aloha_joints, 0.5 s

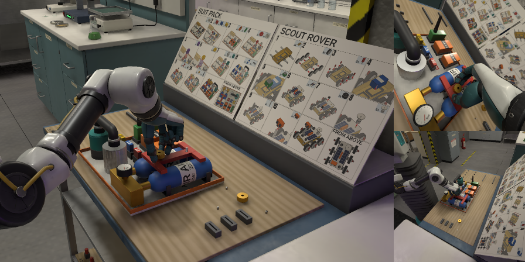R joints 7 27 106 23 -75 7, 475 -358 80, -1 -1 -100, 100 0 -1, 30, tips 15 24 124, 24 69 125, 7 70 125, -10 41 65, -21 40 59. Torso joints 445. Base. Camera -265 -833 535, 81 41 -42, 45 -89 0
[0.117, 0.470, 1.852, 0.408, -1.304, 0.123, 0.32, 0.015, 0.024, 0.124, 0.024, 0.069, 0.125, 0.007, 0.070, 0.125, -0.010, 0.041, 0.065, -0.021, 0.040, 0.059, 0.445, 0.000, 0.000, 0.000]

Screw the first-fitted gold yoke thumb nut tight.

[0.337, 0.623, 1.555, 1.144, -1.522, -0.934, 0.32, 0.015, 0.024, 0.124, 0.024, 0.069, 0.125, 0.007, 0.070, 0.125, -0.010, 0.040, 0.066, -0.022, 0.039, 0.059, 0.445, 0.000, 0.000, 0.000]
